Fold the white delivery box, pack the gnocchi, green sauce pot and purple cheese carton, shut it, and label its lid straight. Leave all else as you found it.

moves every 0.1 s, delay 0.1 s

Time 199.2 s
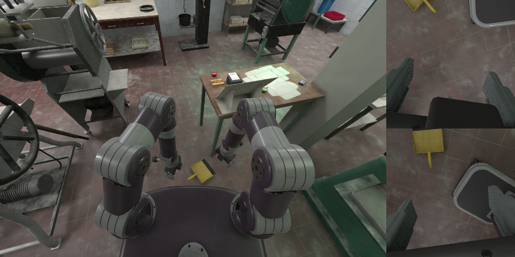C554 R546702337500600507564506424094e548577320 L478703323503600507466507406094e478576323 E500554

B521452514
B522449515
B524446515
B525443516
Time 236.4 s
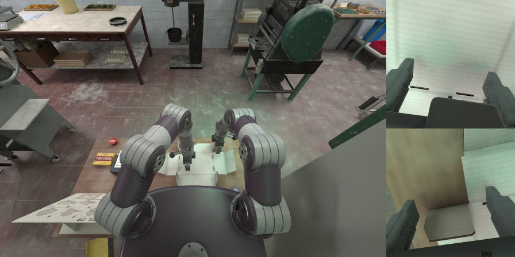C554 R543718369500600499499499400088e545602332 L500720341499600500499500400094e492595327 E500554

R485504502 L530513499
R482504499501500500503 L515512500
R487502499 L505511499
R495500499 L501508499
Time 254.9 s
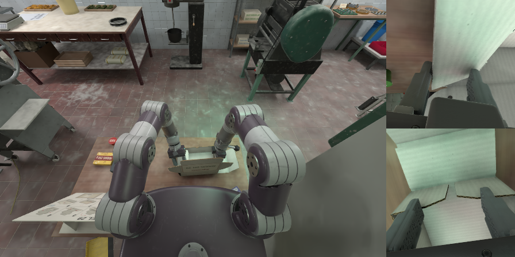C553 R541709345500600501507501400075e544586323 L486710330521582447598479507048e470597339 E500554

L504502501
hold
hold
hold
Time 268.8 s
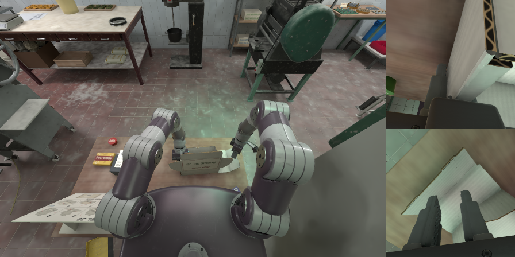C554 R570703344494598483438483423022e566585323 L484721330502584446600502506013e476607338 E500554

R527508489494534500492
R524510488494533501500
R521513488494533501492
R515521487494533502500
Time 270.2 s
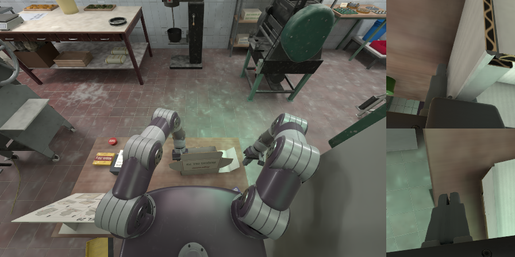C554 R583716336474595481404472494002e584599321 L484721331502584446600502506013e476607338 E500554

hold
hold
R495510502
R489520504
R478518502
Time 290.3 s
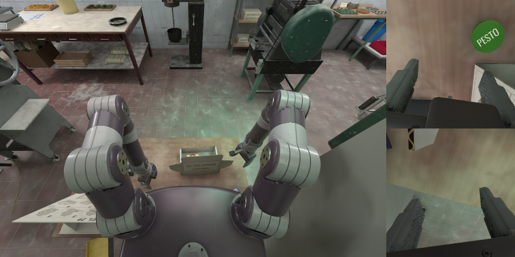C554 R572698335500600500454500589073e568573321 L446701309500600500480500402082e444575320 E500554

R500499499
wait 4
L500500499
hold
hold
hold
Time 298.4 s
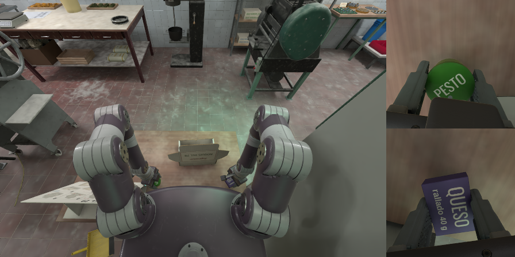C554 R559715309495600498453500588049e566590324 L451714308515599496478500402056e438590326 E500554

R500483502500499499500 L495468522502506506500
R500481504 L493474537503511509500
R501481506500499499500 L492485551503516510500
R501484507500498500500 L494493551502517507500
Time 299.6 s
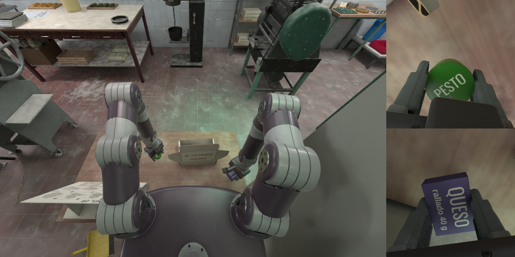C554 R560701315498600498449500586049e563574320 L450701345499600500434499425056e451575334 E500554

R501495503500499500500 L514498512500512499500
R501495504500499499500 L513499512500511498500
R502493507501498499500 L522499514500516499500
R503491510501496499500 L539499520500525499500
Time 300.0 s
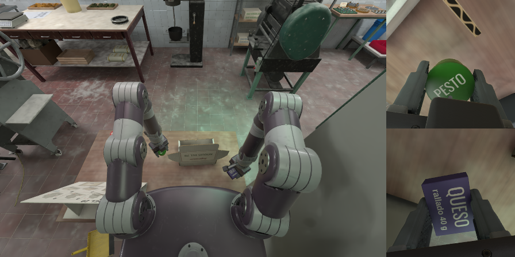C554 R561699318499600499446500584049e562571318 L459701352500600499418499442056e458576336 E500554

R505490513501494499500 L554499517500529499500
R507490515500493500500 L561499508499526499500
R507492516500492500500 L562498500498522499500
R506494516501491499500 L562498495497519499500
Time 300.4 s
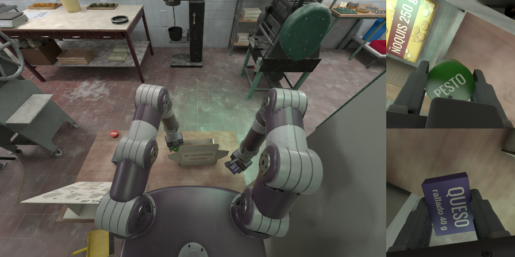C554 R563695324499600499439500579049e562568318 L480701356500600498404499474056e471578335 E500554

R505495516501490499500 L562499492496515498500
R505495515500489500500e505497515 L562499490495511498500e521506494
R505496515500489500500e507497520 L562499489494506498500e518507494
R504498516500489500500 L562499488493502499500
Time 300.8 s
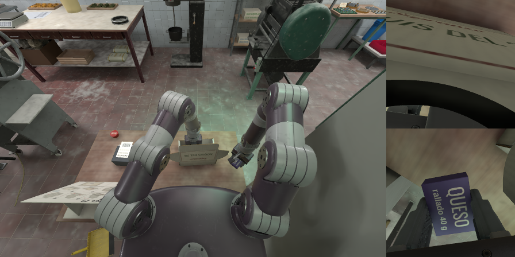C554 R565693331500600499427500569049e563567321 L507701353501600491400500494056e489581331 E500554

R504499515501489500500 L548505489494501500500
R503499513501488500500 L522515493497500499500
R501499513500488500500 L504525497
R499500514500489500500 L498534500
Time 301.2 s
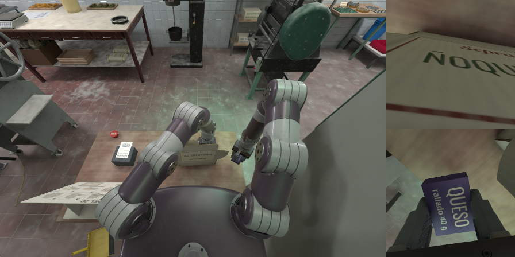C554 R567693338500600500416500555049e564567326 L522706349500599484400499496056e499590327 E500554

R498501515501489500500 L497536500
R498501515501488500500 L498532499
R498501514500488500500 L499525499
R497501513500489500500 L499518499
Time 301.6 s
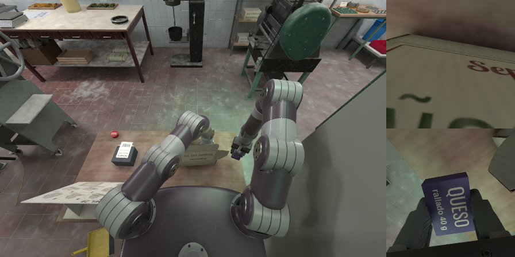C554 R567694344500600500408500539049e564569327 L523721349501599483400500495056e501603328 E500554

R496501514500489500500 L498512499
R494502515501488500500 L498507499
R494501512501491500500 L499503500
R497500505
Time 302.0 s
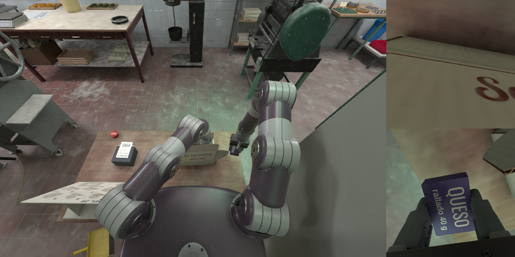C554 R565696351500600500403500523049e562571329 L522726349501599484400500495056e501609329 E500554

R499499500500499500500 L499499499500500500508
hold
hold
R499499499
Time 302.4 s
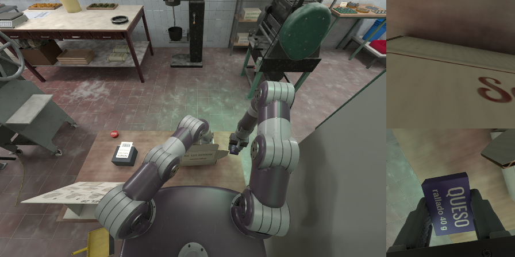C554 R565696352500600500402500521049e562572330 L522726349501599484400500495064e501610329 E500554

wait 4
R498498499
hold
hold
hold
L499491498
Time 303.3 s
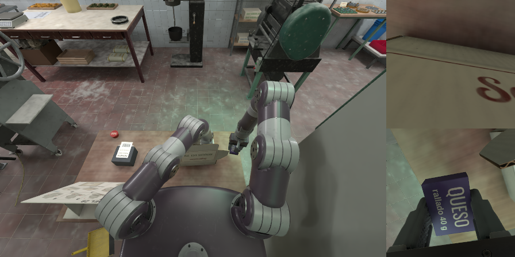C554 R565696352500600500402500521049e561572330 L522726349501599484400500495064e501610329 E500554

L499482498
L499471499
L499463500501500500500
L499457502506500501500
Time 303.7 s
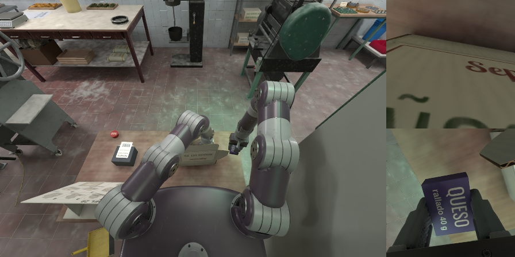C554 R565696352500600500402500521049e561572330 L522717349501599484400500495064e501603328 E500554

L497458505511499501500
L488471511509496501500
R497500502500498499500 L477487516505490501506
R484504518500491499500 L461495520503480501500
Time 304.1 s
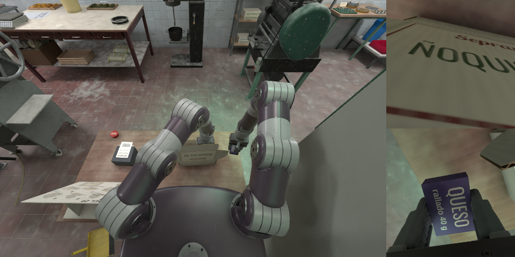C554 R564696352500600500402500521049e561572331 L519703354501600497400500490066e499586326 E500554

R470508534500484500500 L448497519503471501506
R460508535500484500500 L442497514502464501500
R454507528500487500500 L443497507500461501506
R449505518500492500500 L447498502500460500500
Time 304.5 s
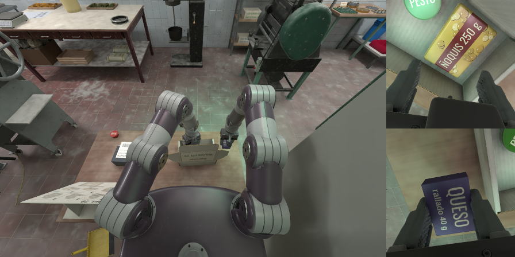C554 R552699364500600499400500501049e553578334 L498702360500600500415500447082e487582331 E500554

R445503508 L450499499500459500506
R442501500498499501500 L451499496500459501500
R444502495496500501500 L450499493500459501506
R465511495 L450500491500459501500
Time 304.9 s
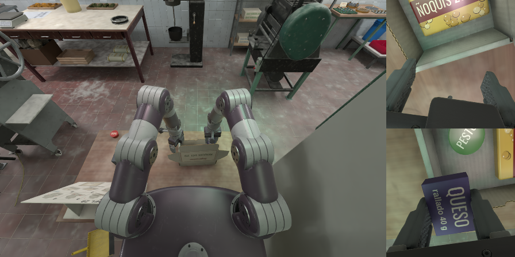C554 R528701368501600496400501495049e537583336 L476701360501600500461500408094e472579335 E500554

R487521497 L452500489499462501500
R499531498500500501500 L471499492500476501500
R501536499 L491499496
R502535499
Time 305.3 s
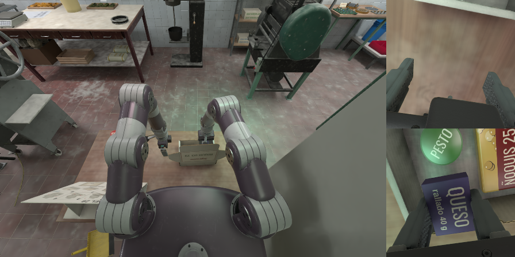C554 R523712367501600494400500496049e532592337 L461701357500600500505500400094e460577336 E500554

R501530499
R500522499
R500514499
R500508499
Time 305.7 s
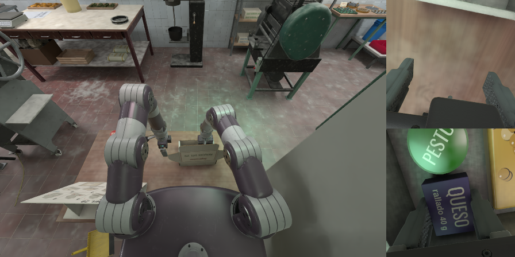C554 R522724367500600494400500495049e531604339 L460701357500600500505500400094e459577336 E500554

R501505499
hold
R500500499500500500508
R500499499
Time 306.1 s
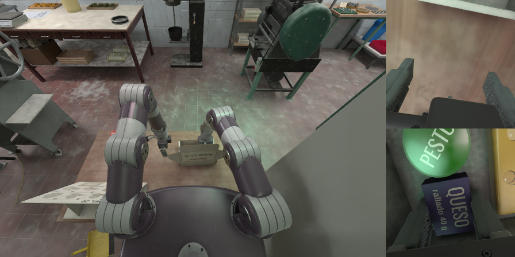C554 R522726367500600495400500496049e531607339 L461701357500600500505500400094e460577336 E500554

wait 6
R501499499 L501499499
hold
hold
hold
R501492499 L505487500500503500487
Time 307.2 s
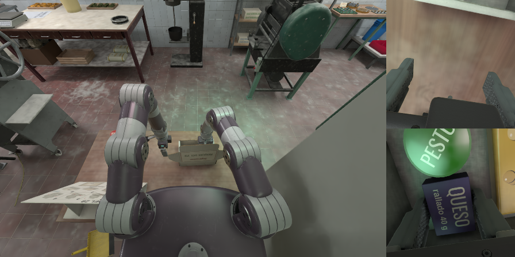C554 R523726367500600495400500495057e531607339 L461701357500600500505500400094e460577336 E500554

R501482499 L510472500500506500462
R500471498 L516456499500509500500
R500462499 L520445499500512500478
R500456503502500500500 L523441497499514500500
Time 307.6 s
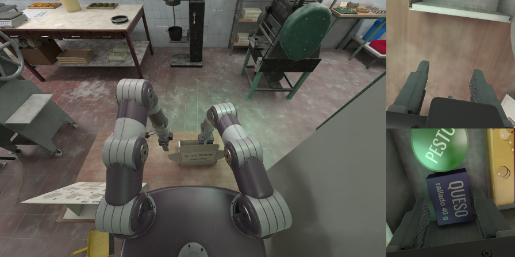C554 R523719367500600495400500495057e531600338 L465690357500600500496500400056e462568330 E500554

R502457506503498500500 L525443494499514500495
R508471505502492500500 L528448486499514499500
R516485502501484500500 L532454476499515499500
R525490501501473500500 L536459469499515500500
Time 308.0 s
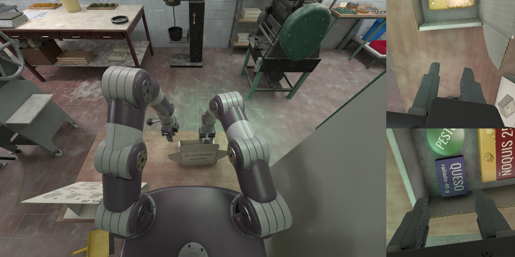C554 R524703370500600498400500490057e533586336 L475666355500600500476500403030e467551316 E500554

R533489501501465500497 L536464464499514500500
R537488499500462500500 L533475456499510500500
R538487497500462500500 L528488454499507499500
R540487490500462499500 L516501470
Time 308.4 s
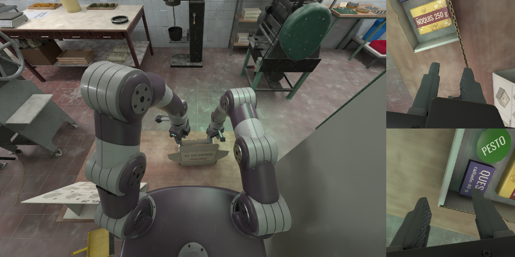C554 R539698370499600499421499439054e544579335 L491651337499600501456500410030e472539296 E500554

R543487483501461499500 L505510489
R543487476500462499500 L500513498
R540487469500465499500 L500511500500500500500
R529487460500470499500 L500506499
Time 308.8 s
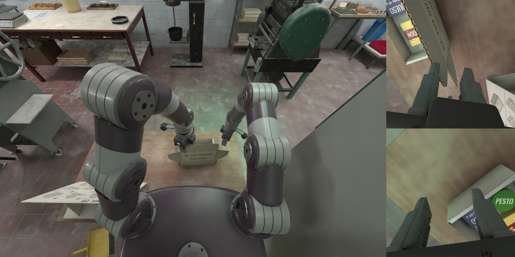C554 R557692362500600500466500406054e557571330 L494655333500600500455500411030e474541298 E500554

R517487452500475499500 L500503499
R505487446499480499500 L499504504
R498488447499485499500e502479485 L498505512e502504508
R496492467499492500500 L498506516e502508513
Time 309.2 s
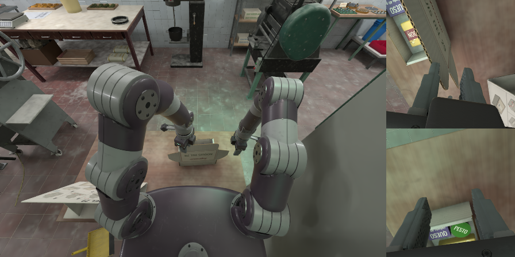C554 R564687344500600501498501400054e561563324 L494656334500600501455501411030e474541299 E500554

L498507515499500500503e502508513
R499500499 L498508513e502508513
L497510511499499500514e503509513
L497513508499496500500e503511514
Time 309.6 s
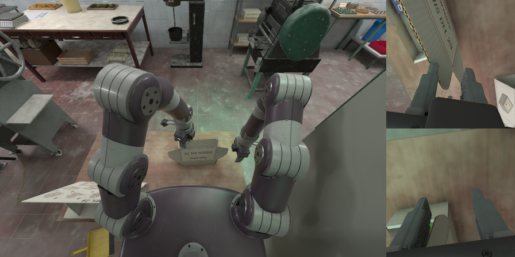C554 R563686336500600500505500400054e561560322 L493656341500600501454501411033e475543303 E500554

L497517503498492501517e504511515
L498523498497487501500e507514517
L500527496497483501517e509516518
L501529494498480500500e511517517
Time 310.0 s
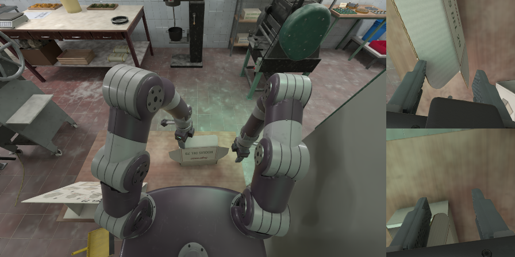C554 R563686336500600500505500400054e561560322 L493661345501600502465502406063e475547308 E500554

L504529491498478500508e512517516
L505530489498479500500e514519516
L506529490499482500488e514520515
L504526492499488500500e512519514
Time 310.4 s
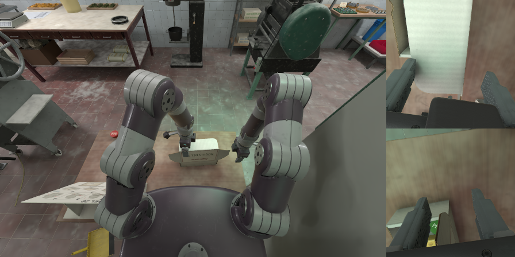C554 R563686335500600500505500400054e561560322 L495675342500600500498500400089e482556315 E500554

L501522494499496500469e508516512
L499516495e505511508
L499510495500500500463e503507505
L499505495e502503502
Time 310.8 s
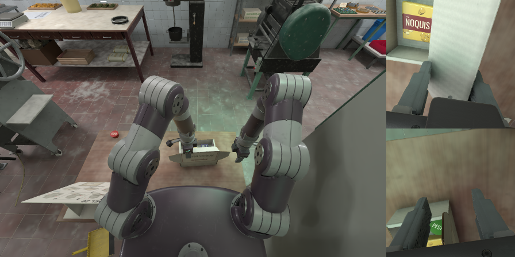C554 R563686335500600500505500400054e561560322 L496683340500600500505500400036e484561318 E500554

L499501495e501502501
Le500501501
hold
hold
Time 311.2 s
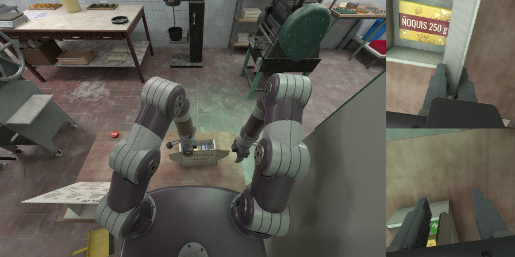C554 R563686336500600500505500400054e561560322 L496684339500600500505500400015e485561318 E500554

hold
hold
R498499499 L499500499
hold
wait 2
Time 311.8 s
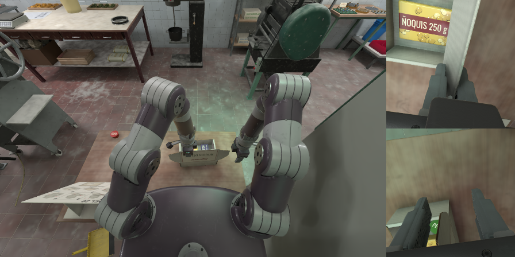C554 R562686336500600500505500400054e560560322 L496684339500600500505500400015e485561318 E500554

L499499499500500500533
L499498501500500500540
L499495505500501500540
L499494509500501500537
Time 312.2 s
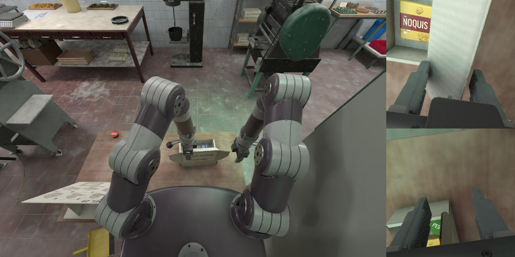C554 R562686336500600500505500400054e560560322 L496684340500600500505500400068e484561318 E500554

L499494511
L497495509
L488498504
L476501499500500500496
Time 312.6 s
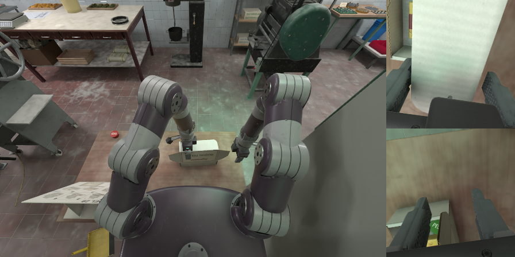C554 R562686336500600500505500400054e560560322 L495682344500600500504500400092e483560319 E500554

L463503497
L453504496500500500495
L448505495
L448505495500499501491
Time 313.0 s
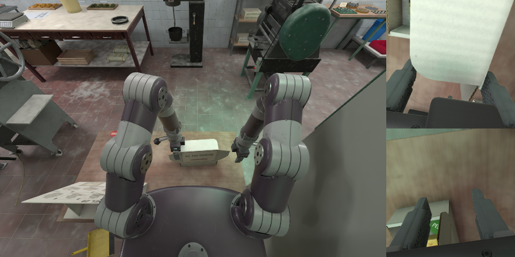C554 R563686336500600500505500400054e561560322 L475684343501600500504500400086e470559323 E500554

L455505489
L465505480500500501478
L480504469
L492503462
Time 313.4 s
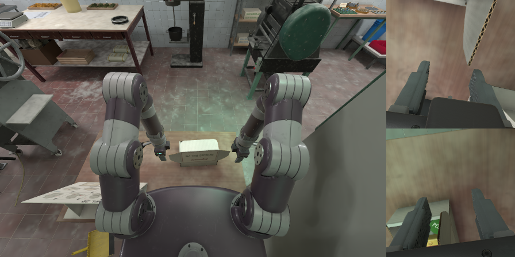C554 R563686335500600500505500400054e561560322 L461686337500600500505500400055e461560324 E500554

L499501473
hold
L500500499
L499500500500500500500
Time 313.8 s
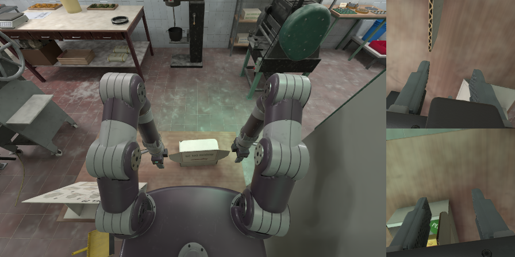C554 R563686336500600500505500400054e561560322 L460686329500600500505500400055e460559323 E500554

hold
hold
hold
hold
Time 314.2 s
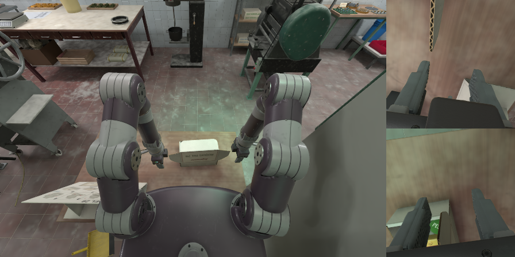C554 R563686336500600500505500400054e561560322 L460686329500600500505500400055e460559323 E500554

R496499493500499500500 L505500495
R492500488 L510500491500499500500
R491500488 L511499491
R491499492 L510499494
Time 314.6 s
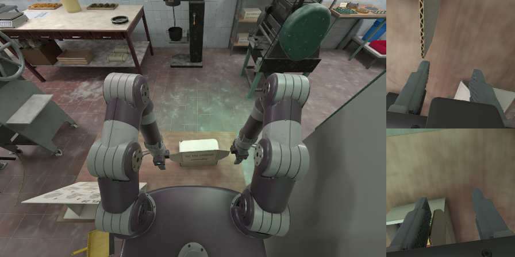C554 R561686332500600500506500400054e560560321 L463687326500600500505500400055e462559322 E500554

R493499497 L507499498
R494499501 L505500501
R495499502 L504500502
R496499501 L503499502
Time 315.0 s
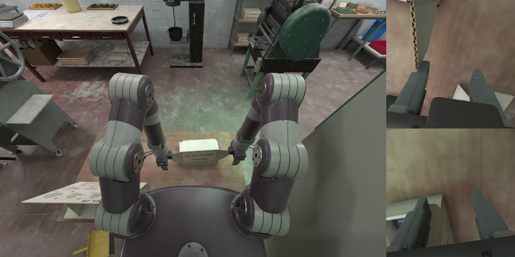C554 R558686332500600500505500400054e557560322 L466687326500600500505500400055e465559322 E500554

hold
hold
hold
R497499502 L501499502
R496499505 L502499506
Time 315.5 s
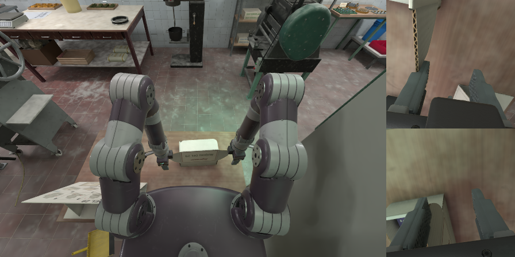C554 R557686332500600500505500400054e557560322 L466687326500600499506499400055e466559322 E500554

R495499507 L503499509
R495499509 L503499510
R494499510 L504499512
R492499512 L505499514
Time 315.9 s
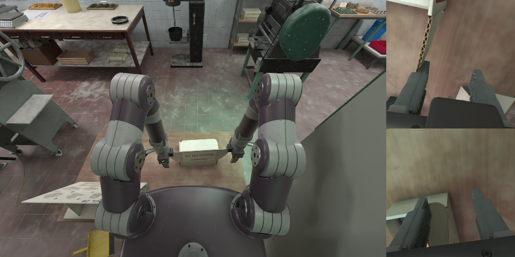C554 R557686336500600500504500400054e556560323 L467687330500600499507499400055e466560323 E500554

R490499513 L507499514
R489499512 L509499514
R492499506 L506499508
hold
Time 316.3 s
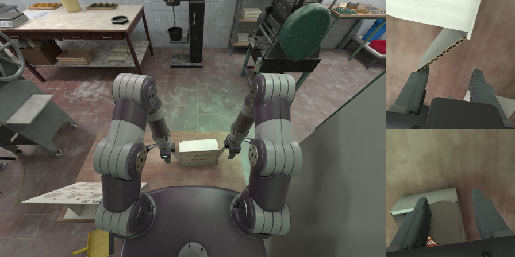C554 R553686342500600500505500400054e553561324 L469687336500600499506499400055e467561323 E500554

R499500499 L501499499
L501499499
R499500499500499500512 L501499500501500500511
R494500500500501500500 L506499502501499500500
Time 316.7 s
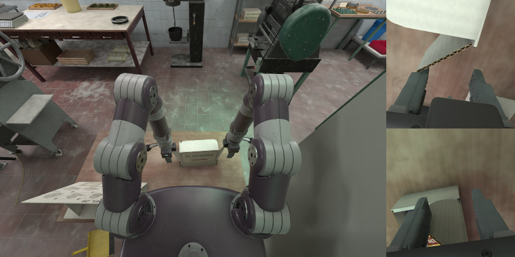C554 R553686342500600500505500400054e552561324 L470687337500600499506499400055e467561323 E500554

R487499503500503500510 L512499505500497499514
R481499501500508500500 L519499504500492499500
R476499497500514500500 L524499500500486500500
R473499494500519500500 L526499498500482500497
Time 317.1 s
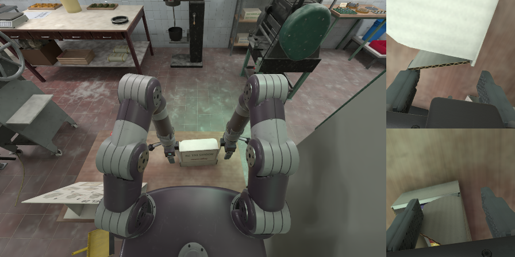C554 R548686343500600500499500400076e548562324 L475687338500600500513500401077e471561323 E500554

R473499495500521501481 L527499498500480499480
R482500502500515501500 L518500503500485499500
R494500509500506500495 L505501510
R499501514 L499502514500499500500
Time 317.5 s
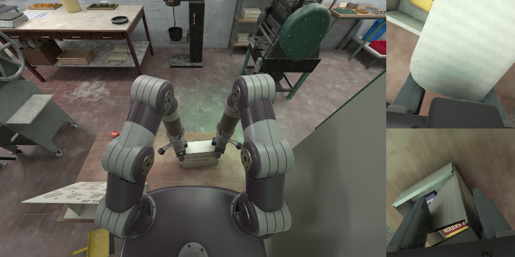C554 R538686343500600500472500404057e541562324 L484686339500600500538500408057e478562322 E500554

R499504514 L498504514
R499507512 L499506512
R499508511 L499508511500500500497
R499509511 L499510511
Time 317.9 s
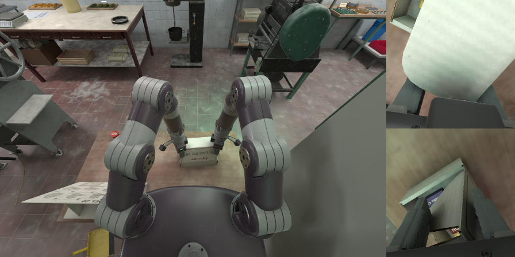C554 R538688348500600499471499404055e541565326 L484688345500600500539500408057e477565324 E500554

R499510512 L499510511
R499511511 L499510511
R499512510 L499511511
R499511509 L500511510
